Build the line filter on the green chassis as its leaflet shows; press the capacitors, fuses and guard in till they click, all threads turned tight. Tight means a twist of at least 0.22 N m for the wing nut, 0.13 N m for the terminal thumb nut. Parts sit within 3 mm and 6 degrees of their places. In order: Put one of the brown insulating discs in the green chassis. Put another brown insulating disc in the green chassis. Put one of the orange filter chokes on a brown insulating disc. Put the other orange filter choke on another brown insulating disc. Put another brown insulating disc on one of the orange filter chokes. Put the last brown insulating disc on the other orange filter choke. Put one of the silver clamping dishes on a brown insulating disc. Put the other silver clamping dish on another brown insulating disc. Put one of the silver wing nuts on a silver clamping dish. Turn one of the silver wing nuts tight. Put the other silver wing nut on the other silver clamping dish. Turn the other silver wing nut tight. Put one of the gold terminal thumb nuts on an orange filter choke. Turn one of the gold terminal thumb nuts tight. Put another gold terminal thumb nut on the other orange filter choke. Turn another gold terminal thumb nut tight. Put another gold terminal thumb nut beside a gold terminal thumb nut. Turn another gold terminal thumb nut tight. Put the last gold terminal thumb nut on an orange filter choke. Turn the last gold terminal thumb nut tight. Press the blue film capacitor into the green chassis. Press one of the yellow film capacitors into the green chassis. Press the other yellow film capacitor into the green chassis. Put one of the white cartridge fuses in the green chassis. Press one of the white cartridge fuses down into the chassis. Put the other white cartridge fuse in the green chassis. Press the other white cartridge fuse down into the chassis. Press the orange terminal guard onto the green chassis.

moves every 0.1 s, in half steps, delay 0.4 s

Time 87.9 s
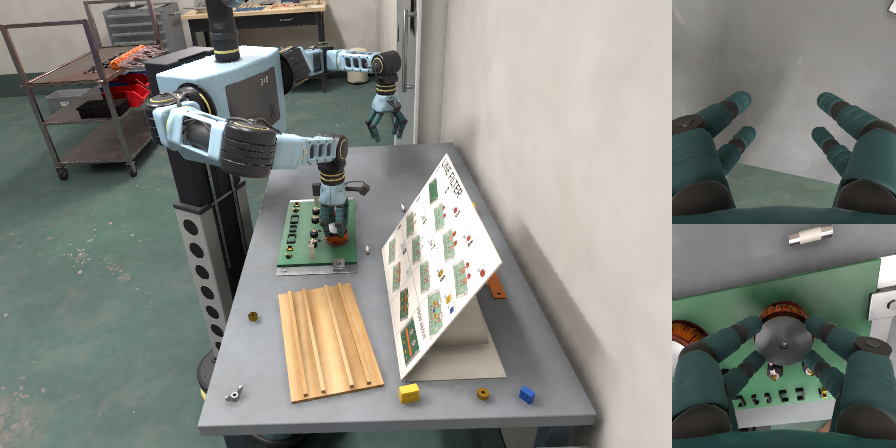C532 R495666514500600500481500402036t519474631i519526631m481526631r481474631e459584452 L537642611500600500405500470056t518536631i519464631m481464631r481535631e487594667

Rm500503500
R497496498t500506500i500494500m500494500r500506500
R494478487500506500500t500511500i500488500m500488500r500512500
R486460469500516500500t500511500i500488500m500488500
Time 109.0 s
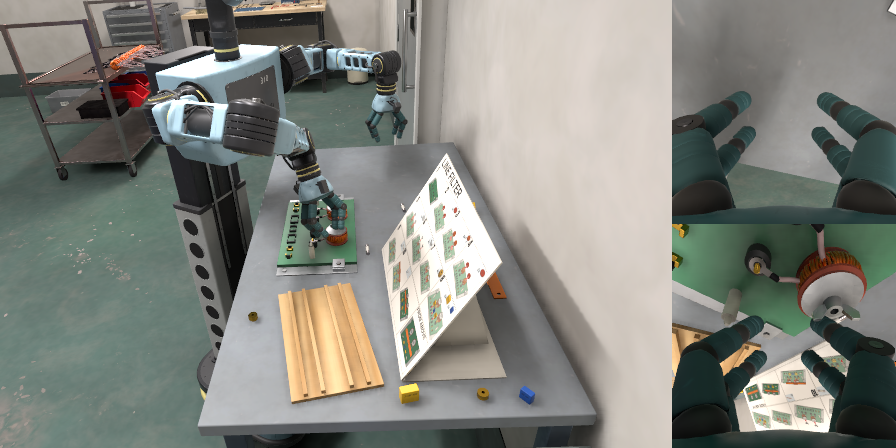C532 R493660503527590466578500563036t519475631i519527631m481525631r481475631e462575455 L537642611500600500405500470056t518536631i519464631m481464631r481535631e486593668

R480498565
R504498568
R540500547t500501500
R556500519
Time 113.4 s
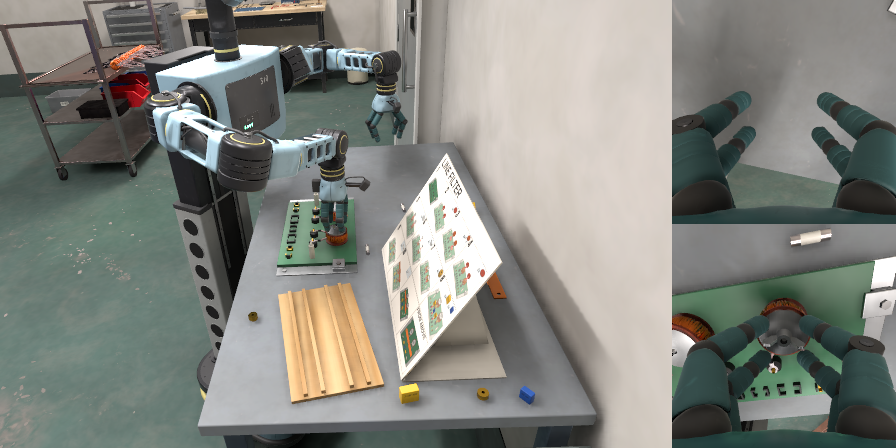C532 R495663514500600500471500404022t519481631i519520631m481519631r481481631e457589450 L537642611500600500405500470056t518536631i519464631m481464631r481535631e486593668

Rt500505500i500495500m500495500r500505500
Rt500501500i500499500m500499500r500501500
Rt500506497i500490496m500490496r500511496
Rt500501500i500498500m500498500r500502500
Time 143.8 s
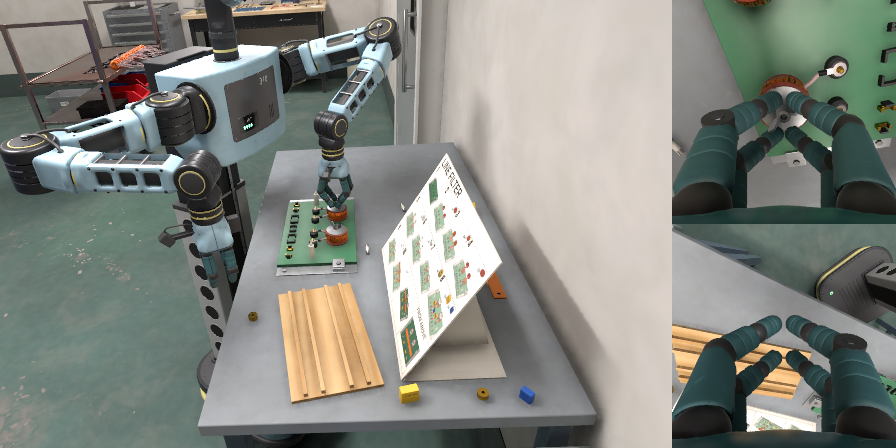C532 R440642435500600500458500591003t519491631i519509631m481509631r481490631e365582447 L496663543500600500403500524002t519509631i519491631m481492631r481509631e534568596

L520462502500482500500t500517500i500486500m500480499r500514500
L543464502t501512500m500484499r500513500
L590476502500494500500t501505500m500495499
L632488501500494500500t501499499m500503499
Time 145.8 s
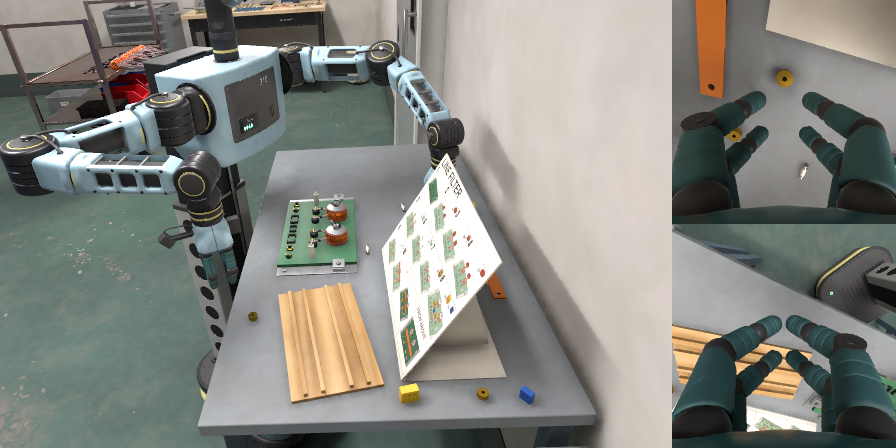C532 R440642435500600500458500591003t519491631i519509631m481509631r481490631e365583447 L563663518499600501403499476030t518523631i519477631m481477631r481523631e533581583

hold
L500516504
L500536504
L500556504
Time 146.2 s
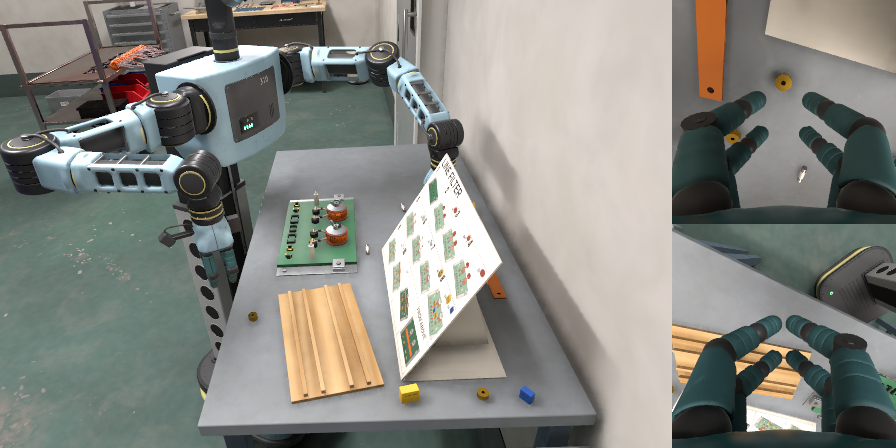C532 R440642435500600500458500591003t519491631i519509631m481509631r481490631e365583447 L563663517500600500403500476030t518523631i519477631m481477631r481523631e533581583

L498564503
L498554503
L498538503
hold
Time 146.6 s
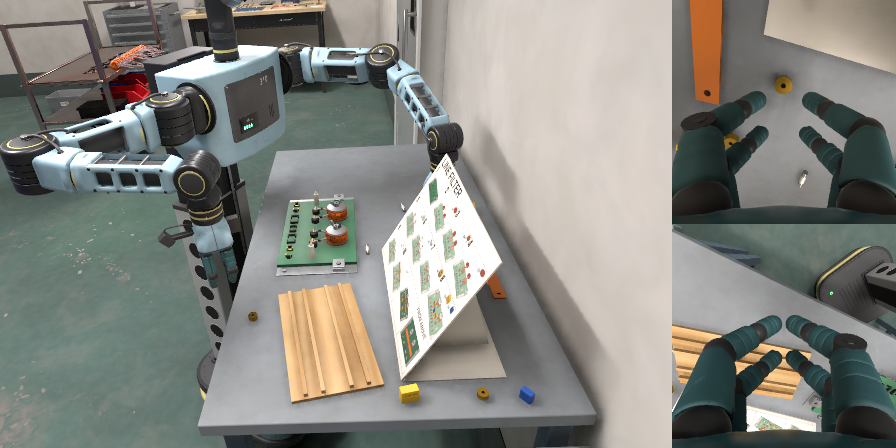C532 R440642435500600500458500591003t519491631i519509631m481509631r481490631e365583447 L563668517500600500403500476030t518523631i519477631m481477631r481523631e532584582

hold
hold
L499500502t500495501i500506500m500507500r500494500
Lt500497500i500502499m500503499r500498499
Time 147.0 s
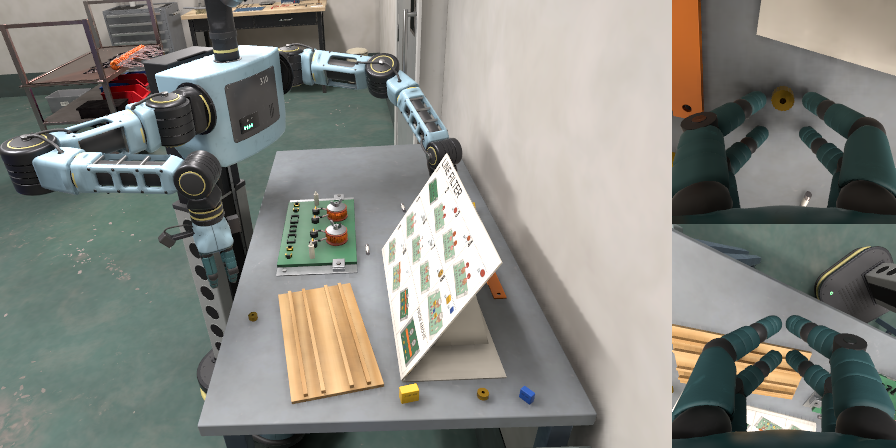C532 R440642435500600500458500591003t519491631i519509631m481509631r481490631e365583447 L563676518500600500403500476030t518523631i519477631m481477631r481523631e532588580

Lt500496499i500508498m500508498r500492498
Lt500495500i500505500m500505500r500495500
Lr500497501
Lt500496501i500503501m500503501r500497501
Lt500499500i500501500m500501500r500498500
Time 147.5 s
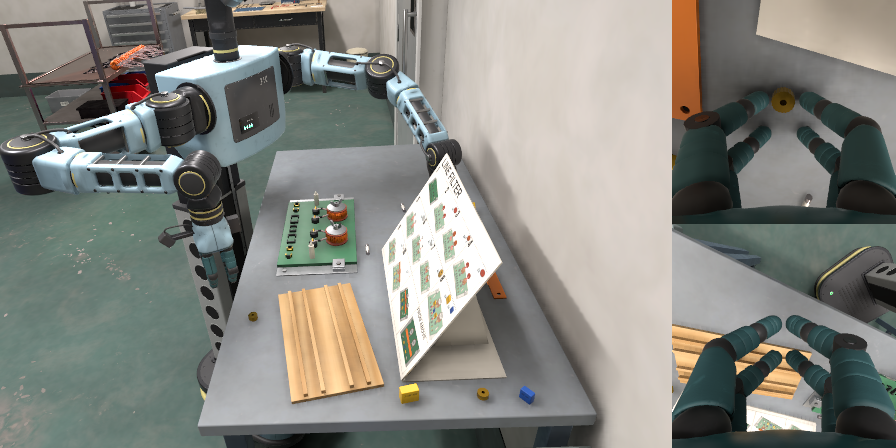C532 R440642435500600500458500591003t519491631i519509631m481509631r481490631e365583447 L563676517500600500403500476024t518520631i519480631m481481631r481520631e532589580

Lt500496498i500507498m500506498r500494498
Lt500492496i500513494m500511495r500489495
Lt500489496i500517493m500514494r500486494
Lt500490496r500490495
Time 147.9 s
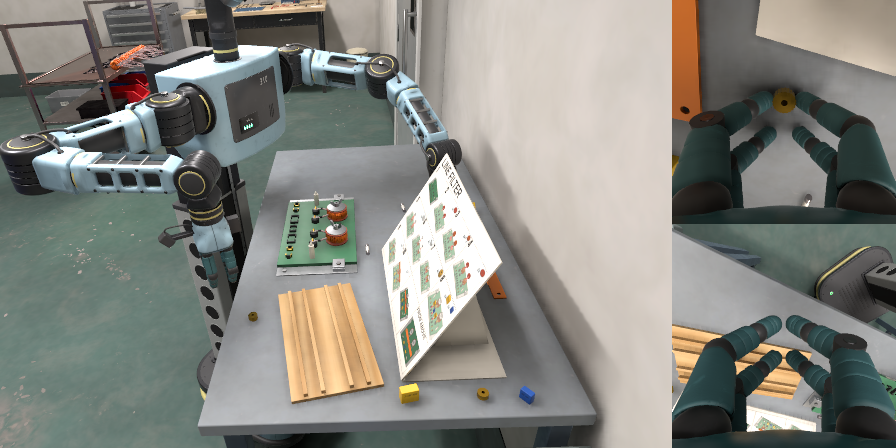C532 R440642435500600500458500591003t519491631i519509631m481509631r481490631e365583447 L563676517500600500403500476017t518517632i519483631m481486631r481515631e532588580

Lt500489496r500493497
Lm500507497
hold
hold
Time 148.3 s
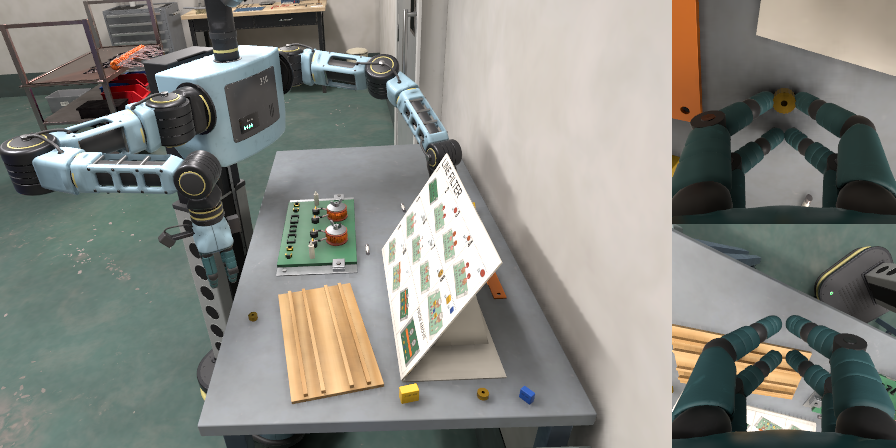C532 R440642435500600500458500591003t519491631i519509631m481509631r481490631e365583447 L563676517500600500403500476015t518515631i519485631m481494628r481507628e532589580

L497472505500498500500
L487446511500494500500
L455420534500478500500e515424553
L417414558500462500500
L382428582500446500500
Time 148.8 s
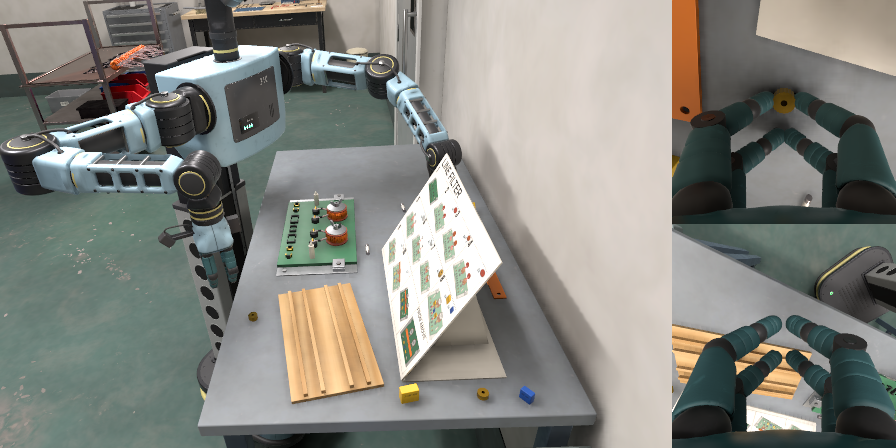C532 R440642435500600500458500591003t519491631i519509631m481509631r481490631e365583447 L563676517500600500403500476014t518515630i519485631m481494628r481507628e532588580

L362448593501436503500
L347466591501430503500e497456591
L341472581501428503500
L334474562501428503500
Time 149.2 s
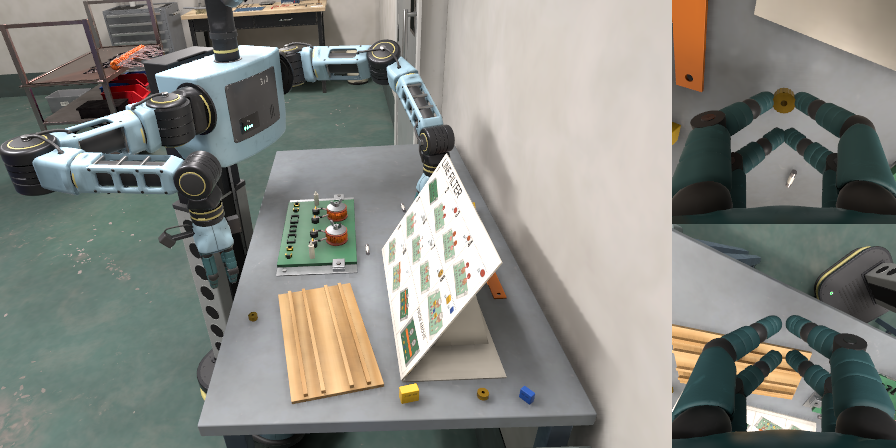C532 R440642435500600501458499591003t519491631i519509631m481509631r481490631e365583447 L555663523501600500407501462014t518515630i519485631m481494628r481507628e534574593

L329474543501426503500
L323474521502426504500
L321476504502428504500e490470427
L322482491502430504500
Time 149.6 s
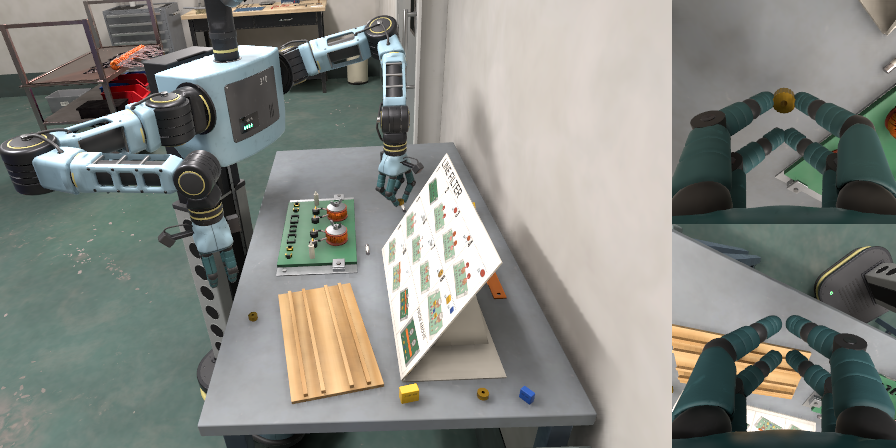C532 R440642435500600500458500591003t519491631i519509631m481509631r481490631e365583447 L529657537502600499429500429014t518515630i519485631m481494628r481507628e533566606

L329494483501432503500
L359530484501444503500
L395564489501458503500
L440576495
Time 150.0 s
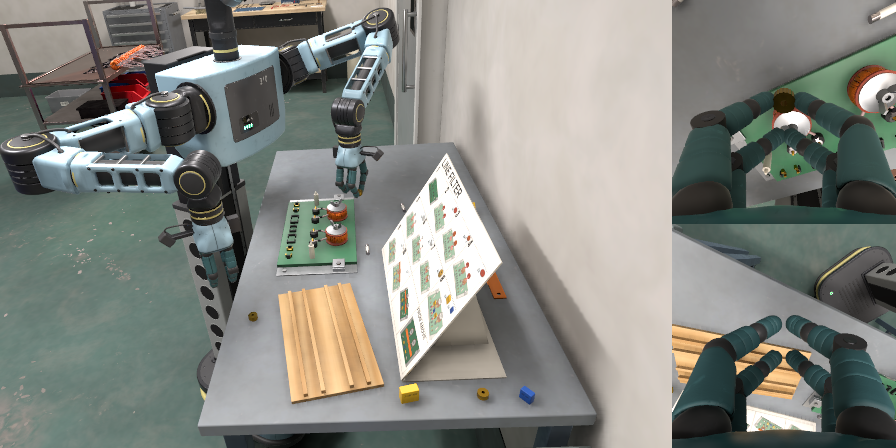C532 R440642435500600500458500591003t519491631i519509631m481509631r481490631e365583447 L500653540501600500465500406014t518515630i519485631m481494628r481507628e532561597

L472562500499490502500
L492536502
hold
hold
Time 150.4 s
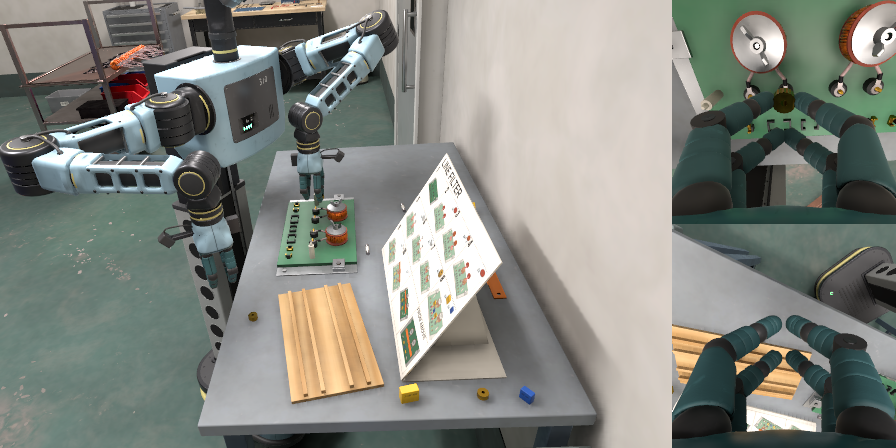C532 R440642435500600500458500591003t519491631i519509631m481509631r481490631e365583447 L477659537501600501496501400014t518515630i519485631m481495628r481507628e528565577

hold
hold
L498502503
L500506504
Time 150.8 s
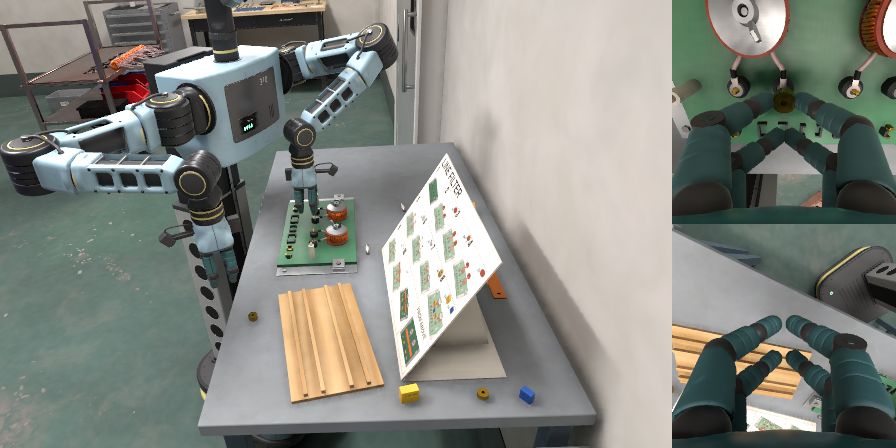C532 R440642435500600500458500591003t519491631i519509631m481509631r481490631e365583447 L475665537500600500498500400014t518515630i519485631m481495628r481507628e528568574

L500510504
L499512502
L499510502
L499510502t500490497i500517493
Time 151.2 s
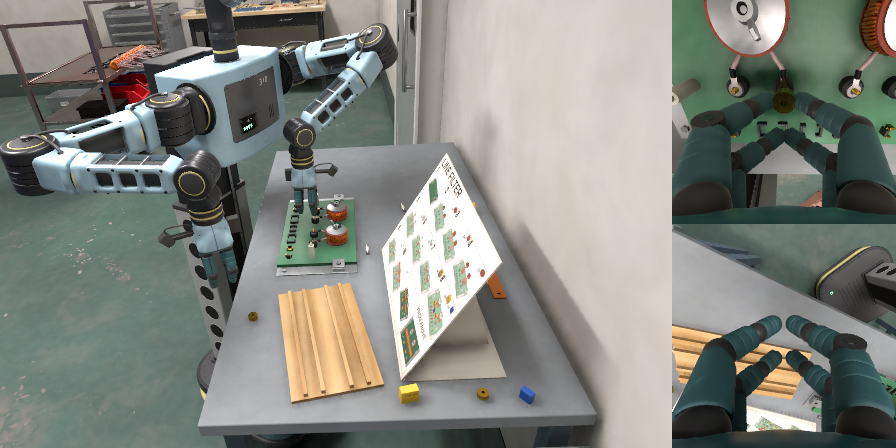C532 R440642435500600500458500591003t519491631i519509631m481509631r481490631e365583447 L475665537500600500498500400014t518515630i519485631m481495628r481507628e528568574

L498508503
L498506503
hold
hold
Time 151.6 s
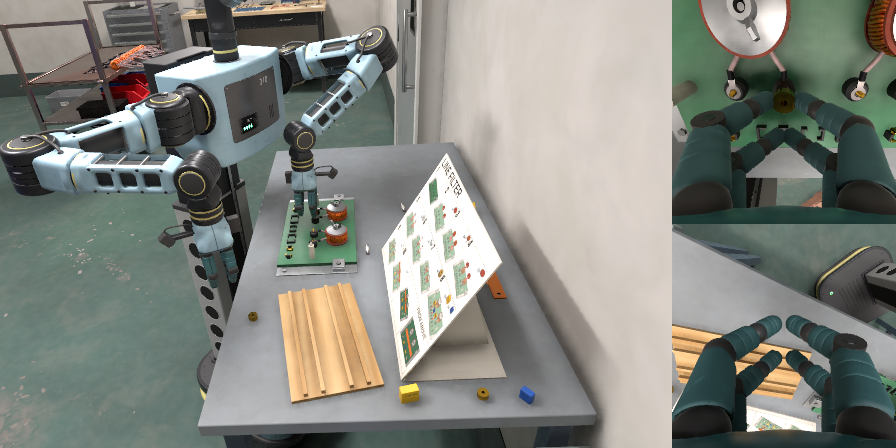C532 R440642435500600500458500591003t519491631i519509631m481509631r481490631e365583447 L475667537500600500498500400014t518515630i519485631m481495628r481507628e528570573

Lt500493498i500513495m500505498r500495498
Lt500498499i500504498m500502499r500498499
Lt500501500i500499500m500499500r500501500
Lt500503500i500497500m500497500r500503500
Lt500504500i500496500m500496500r500504500
hold
L501500503t500501500i500499500m500493501r500505501
Lm500492502r500507502
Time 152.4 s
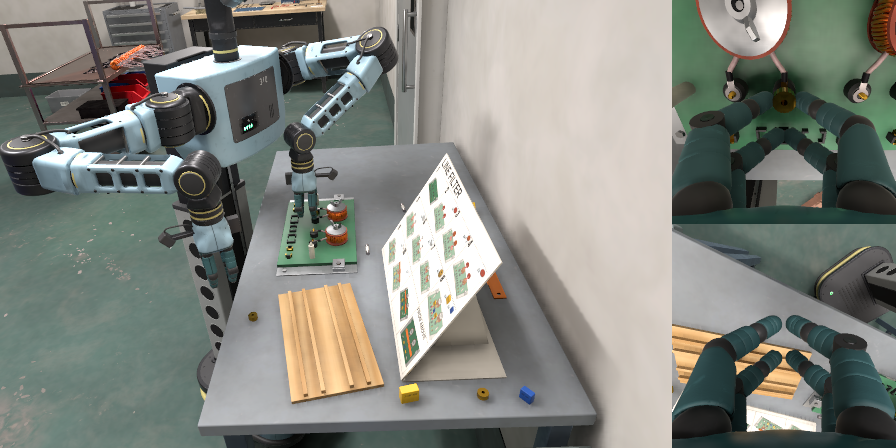C532 R440642435500600500458500591003t519491631i519509631m481509631r481490631e365583447 L475668538500600500498500400017t519517631i519483631m481493628r481508628e528570573

L496500502m500492502r500507502
L478498501r500506502
L462498501t500496500i500504500m500500501r500500501
L464498502t500493498i500511497m500510498r500491498
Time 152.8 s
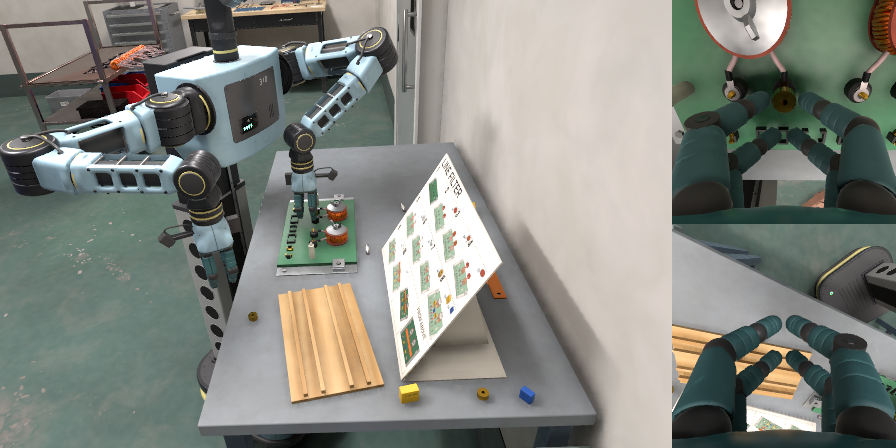C532 R440642435500600500458500591003t519491631i519509631m481509631r481490631e365583447 L475668538500600500498500400023t519520631i519480631m481488629r481512628e528570573

Lt500497500i500503500m500502500r500498500
Lt500491497i500513495m500512495r500487495
L499500502t500502501i500498501m500498501r500502501
L499500495t500502501i500496502m500496502r500504502e497496494
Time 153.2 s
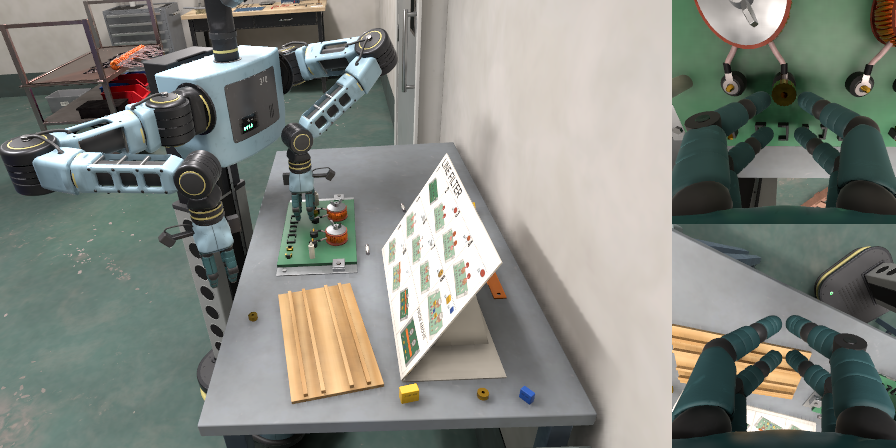C532 R440642435500600500458500591003t519491631i519509631m481509631r481490631e365583447 L471668537500600500498500400019t519517631i519483631m481483630r481517630e526571569

L505500487t500504502e498498496
L539500486e509490519
L571500493e523486548
L570500515e525482556
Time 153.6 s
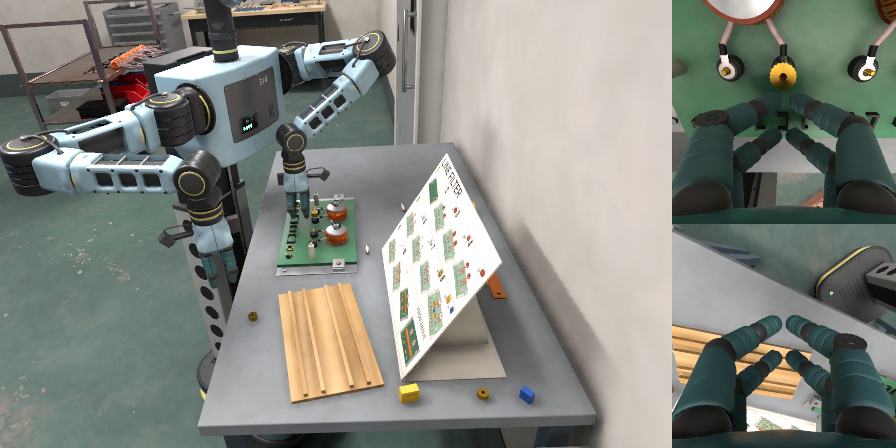C532 R440642435500600500458500591003t519491631i519509631m481509631r481490631e365583447 L470668537500600500498500400007t519513630i519490629m481489629r481511629e526571569

L542500532i500507498
L478500533i500507498
L430498521i500502499
L426498491
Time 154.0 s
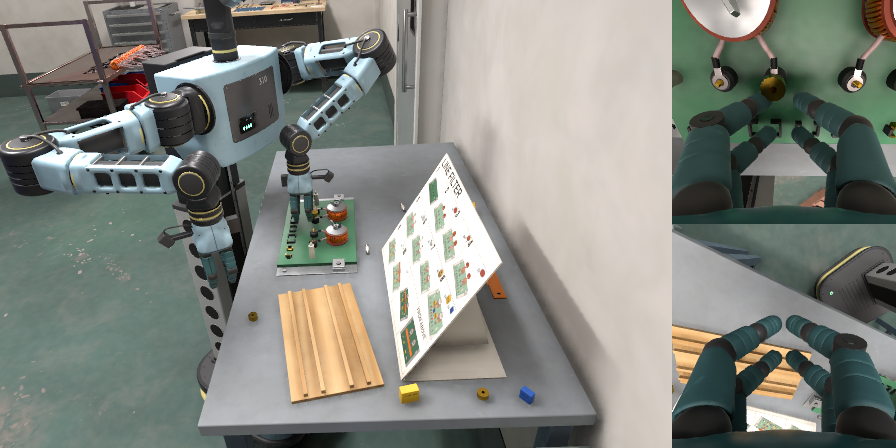C532 R440642435500600500458500591003t519491631i519509631m481509631r481490631e365582447 L476668536500600501498501400023t519515631i519477633m481485631r481515631e528569574

L454500475
L522500471
L571500486
L573500515
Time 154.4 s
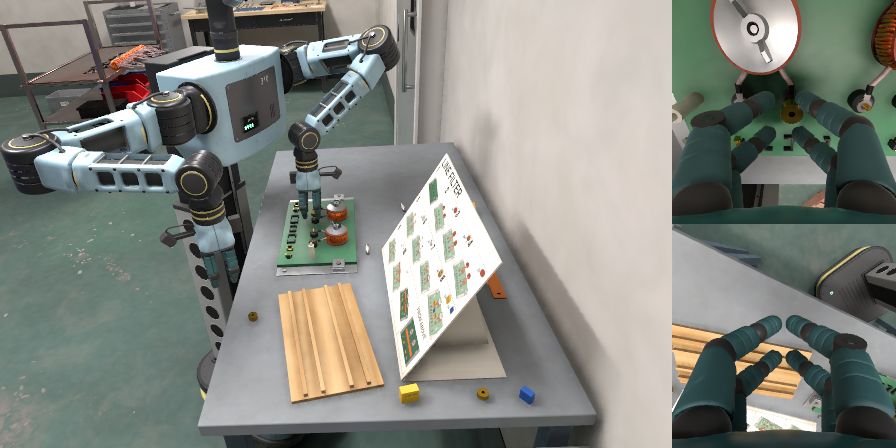C532 R441642435500600500458499591003t519491631i519509631m481509631r481490631e365582447 L474668539500600500498500400021t519521633i519485631m481485631r481516631e527571571

L543498530i500507499
L476500532e495496492
L426498519i500502500
L426498491
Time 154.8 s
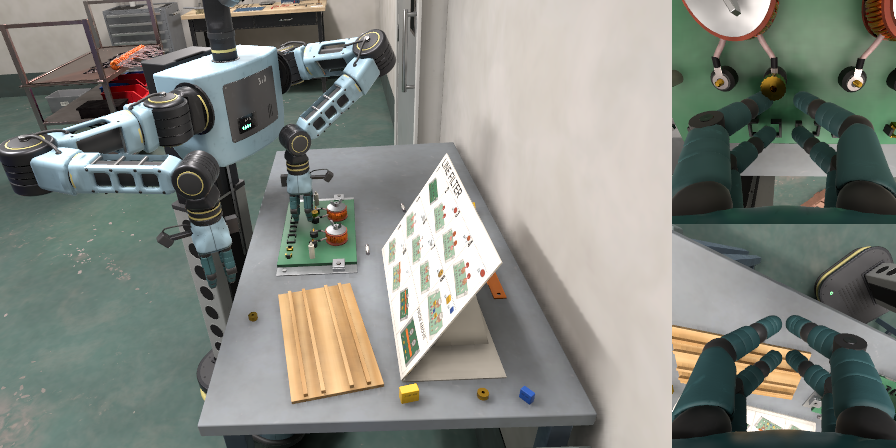C532 R440642435500600500458500591003t519491631i519509631m481509631r481490631e365582447 L476668536500600501498501400022t519516631i519477632m481485631r481516631e528570575

L456500476
L523500472
L571500486
L573500515
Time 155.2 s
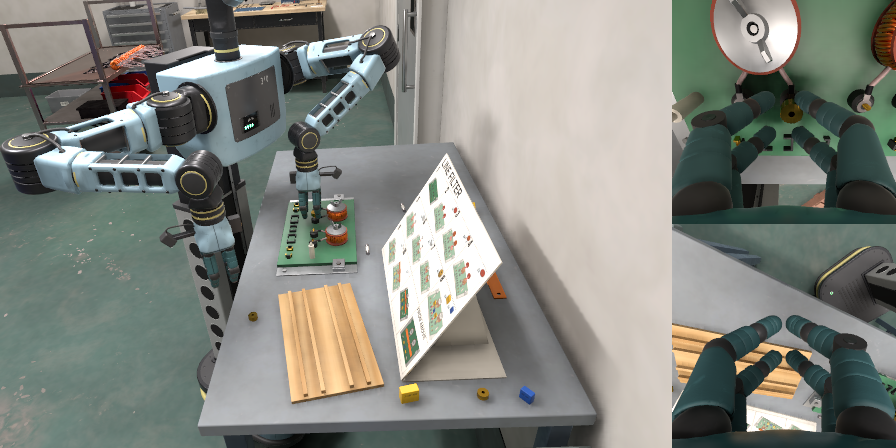C532 R441642435500600500458499591003t519491631i519509631m481509631r481490631e365582447 L474668539500600500498500400020t519521633i519485631m481485631r481516631e527571571

L543500530
L475500534i500506498
L426498519i500502499
L426498491e474516441
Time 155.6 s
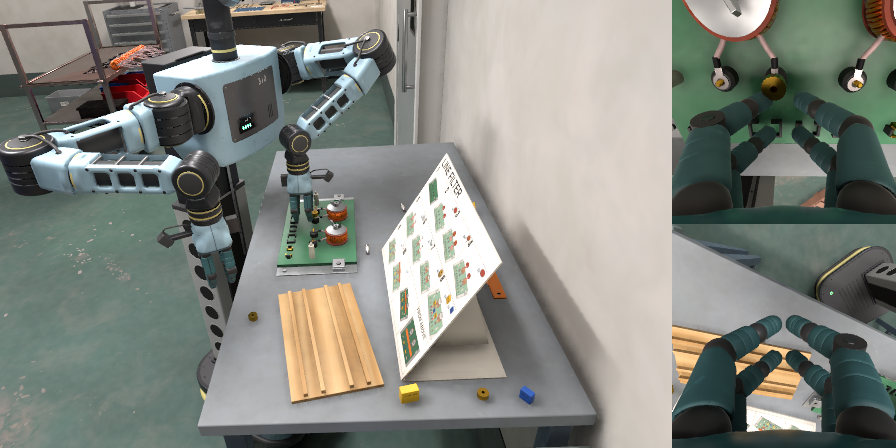C532 R440642435500600500458500591003t519491631i519509631m481509631r481490631e365582447 L476668536500600501498501400022t519516631i519477633m481485631r481516631e529570575

L457500475e480510456
L523500472t499496499e499494502
L571500486t500499499
L571500514
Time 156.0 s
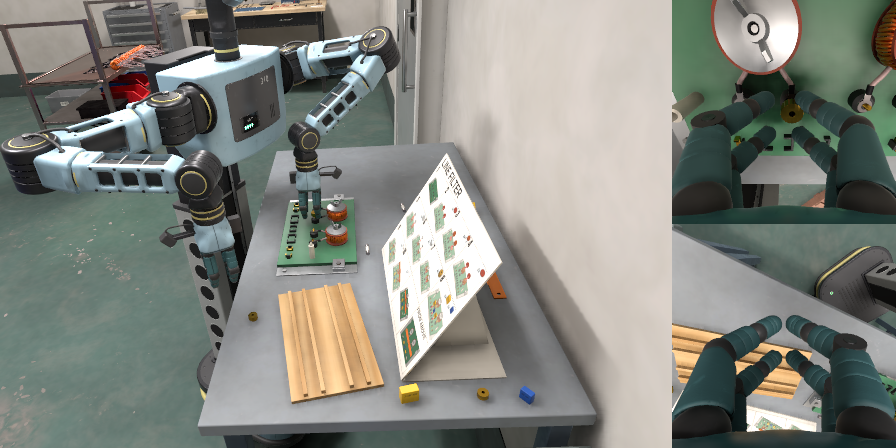C532 R441642435500600500458499591003t519491631i519509631m481509631r481490631e365582447 L474668539500600500498500400021t519521633i519485631m481485631r481516631e527571571

L543498530
L475500534i500506499
L428498520i500502500
L426498491
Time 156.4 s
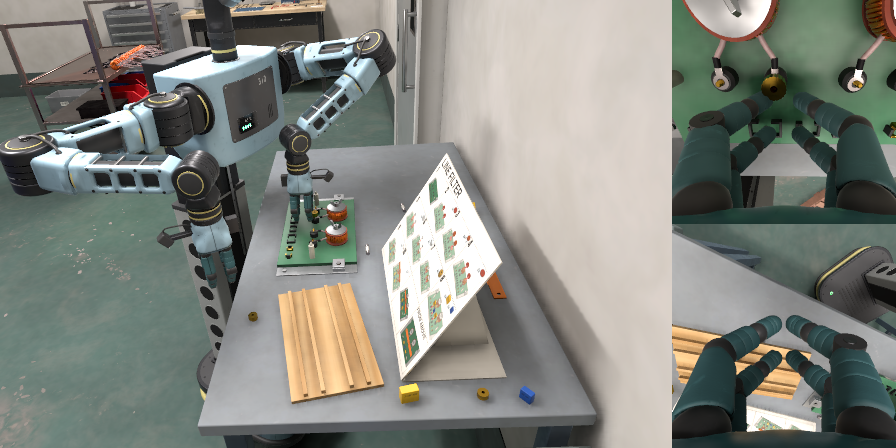C532 R440642435500600500458500591003t519491631i519509631m481509631r481490631e365583447 L476668536500600501498501400022t518515631i519477632m481485631r481516631e528570575

L457500475
L522500471
L571500486t500499500
L573500515
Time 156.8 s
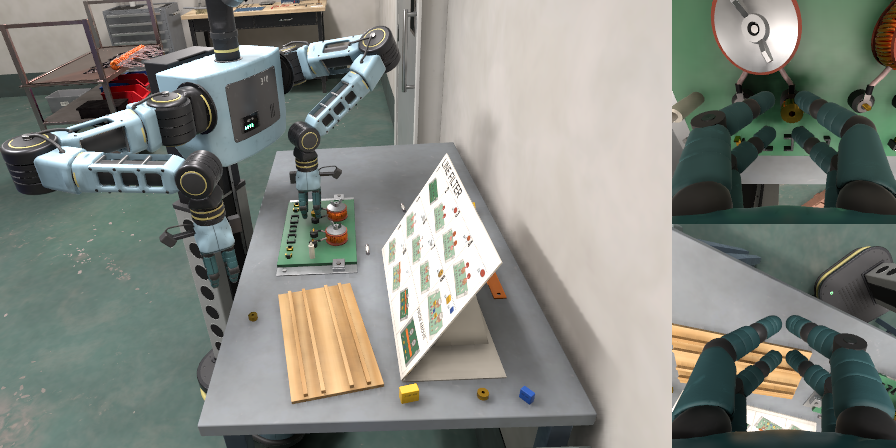C532 R441642435500600500458499591003t519491631i519509631m481509631r481490631e365583447 L474668539500600500498500400021t519521632i519485631m481485631r481516631e527571571

L542500532i500507498
L475500534e499498497
L426498519e480508451
L426498491e474514438
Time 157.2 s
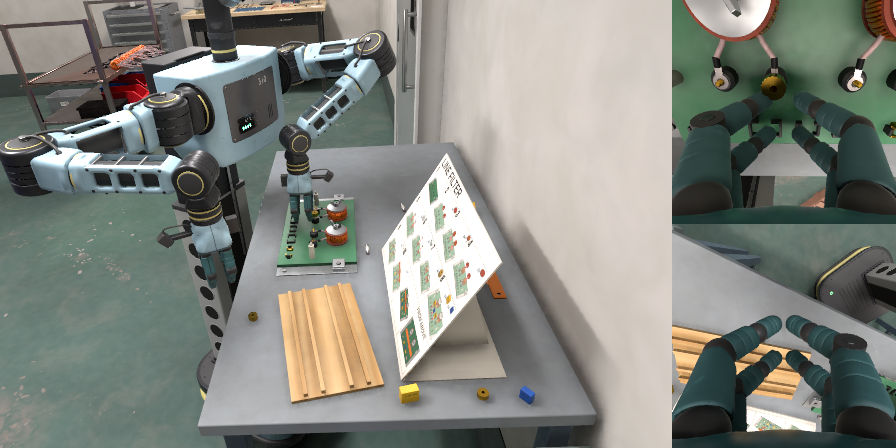C532 R440642435500600500458500591003t519491631i519509631m481509631r481490631e365583447 L476668536500600501498501400022t519515631i519477633m481485631r481516631e529571575

L457500475e480512456
L523500472t499496499
L571500486
L571500514
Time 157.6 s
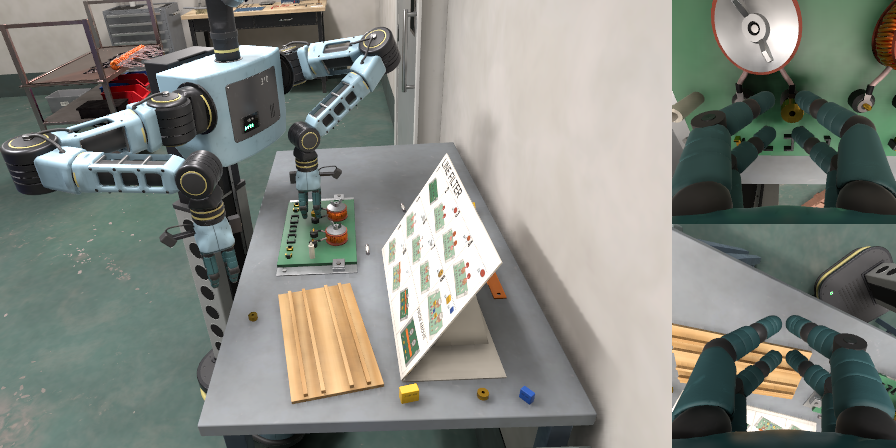C532 R441642435500600500458499591003t519491631i519509631m481509631r481490631e365582447 L474668539500600500498500400021t520521632i519485631m481485631r481516631e527572571

L543500530t500501500
L476500532
L428498520
L426498491
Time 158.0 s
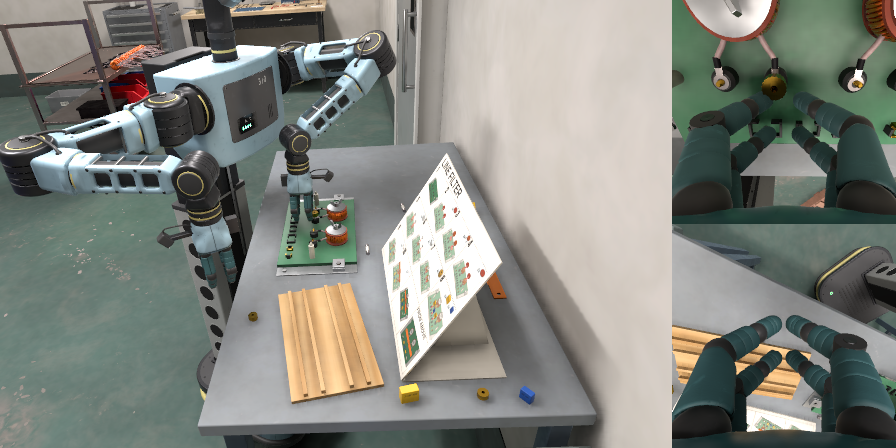C532 R440642436500600500458500591003t519491631i519509631m481509631r481490631e365583447 L476668536500600501498501400022t518515631i519478633m481485631r481516631e529571575

L457500475t499494499
L522500471
L571500486e519484543
L571500514e523478555
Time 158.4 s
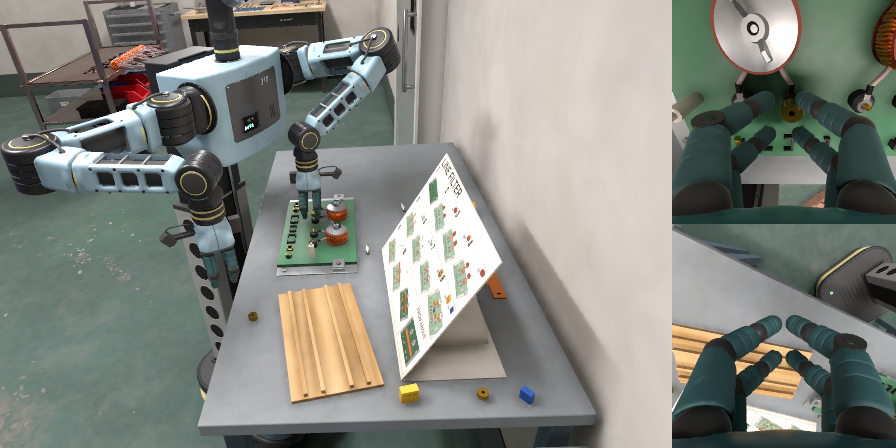C532 R441642435500600500458499591003t519491631i519509631m481509631r481490631e365583447 L474668539500600500498500400021t519521632i519485631m481485631r481516631e527572572

L549500531
L516500532t500501500
hold
hold
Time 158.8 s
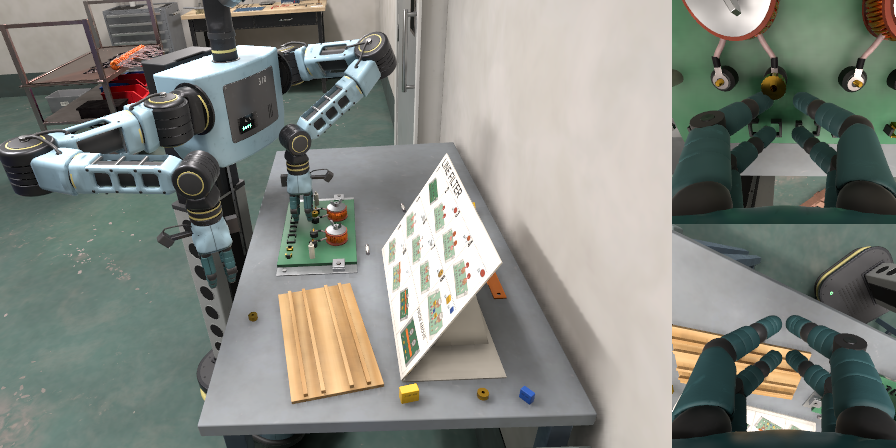C532 R440642435500600500458500591003t519491631i519509631m481509631r481490631e365583447 L476668536500600501498501400022t518515631i519477633m481485631r481516631e529571575

L497498505500500500500
hold
L494500503
L460500504
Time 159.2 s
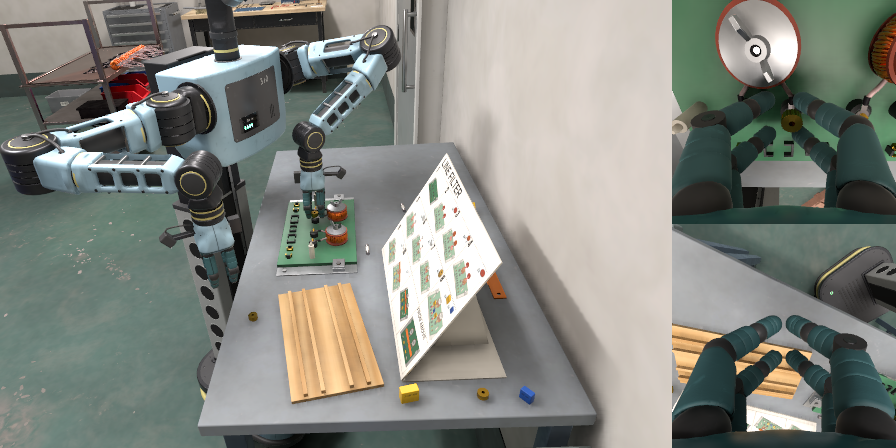C532 R440642435500600500458500591003t519491631i519509631m481509631r481490631e365582447 L480668539500600500498500400015t518516631i519485631m481485631r481516631e530570579

L427500501
L427500485
L456500472t499493498
L522498471t500495499
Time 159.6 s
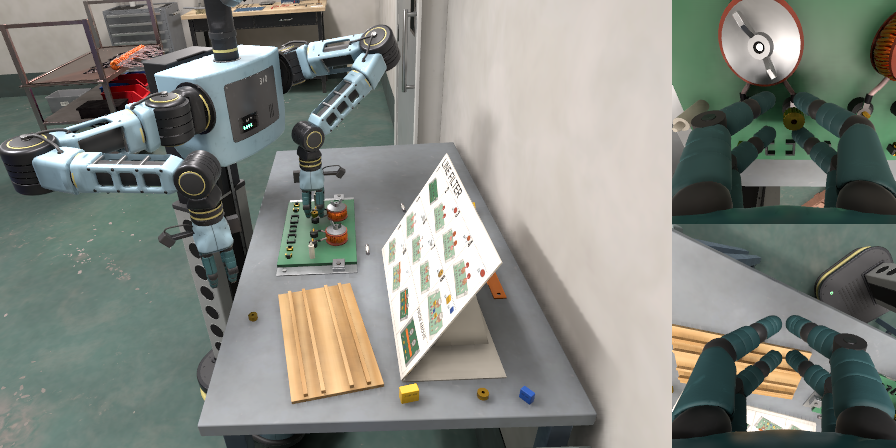C532 R440642435500600500458500591003t519491631i519509631m481509631r481490631e365582447 L480668540500600500498500400015t518516631i519485631m481485631r481516631e530570578

L571500486t500499500
L573500515
L545500531
L476500532e495494492
